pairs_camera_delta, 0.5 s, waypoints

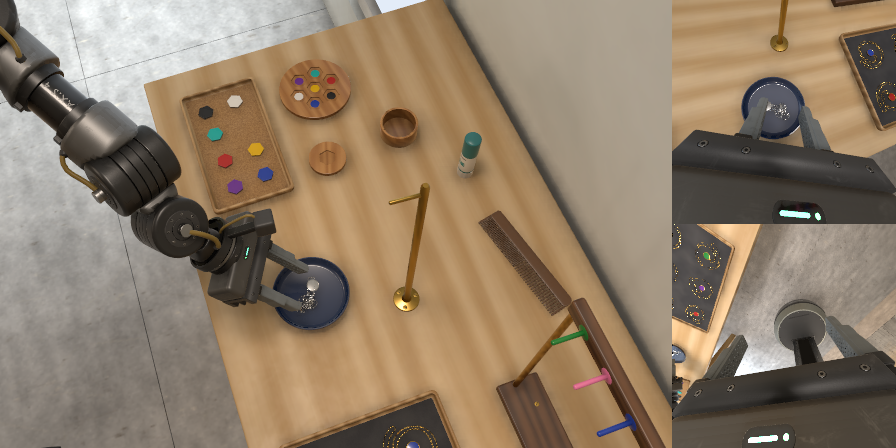R -159 477 547, 3 44 90, -43 82 -39, 110. L -57 84 975, 68 41 61, -16 89 -42, 44. Camera 1777, -3 -44 -90

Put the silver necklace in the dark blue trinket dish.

R: position x=+0 y=+0 z=+0 | L: position x=-31 y=-37 z=-66 rotation rx=+0.0 ry=+0.1 rz=+0.2 grip=+11
